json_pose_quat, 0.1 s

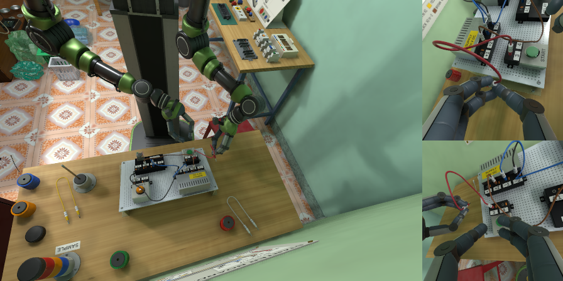R 321 146 119, 70 42 -58, 23 -90 -37, 17, tips 0 -17 146, 12 16 146, -12 17 147. L 382 263 102, 64 -43 -64, -77 -34 -55, 0, tips 0 8 144, 12 -8 146, -12 1 143. Base. Camera 733 119 801, -49 16 -86, 9 99 13
{"right": {"position": [0.321, 0.146, 0.119], "rotation": [0.224, -0.888, -0.030, -0.399], "gripper": 0.017, "thumb": [0.000, -0.017, 0.146], "index": [0.012, 0.016, 0.146], "middle": [-0.012, 0.017, 0.147]}, "left": {"position": [0.382, 0.263, 0.102], "rotation": [0.044, -0.699, 0.575, -0.423], "gripper": 0.000, "thumb": [0.000, 0.008, 0.144], "index": [0.012, -0.008, 0.146], "middle": [-0.012, 0.001, 0.143]}, "base": [0.000, 0.000, 0.000]}

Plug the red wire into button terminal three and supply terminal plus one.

{"right": {"position": [0.309, 0.144, 0.115], "rotation": [0.211, -0.906, 0.058, -0.362], "gripper": 0.016, "index": [0.012, 0.017, 0.146], "middle": [-0.012, 0.016, 0.147]}, "left": {"position": [0.393, 0.261, 0.120], "rotation": [0.030, -0.750, 0.489, -0.444], "thumb": [0.000, -0.006, 0.138], "index": [0.012, 0.010, 0.137], "middle": [-0.012, 0.008, 0.140]}}
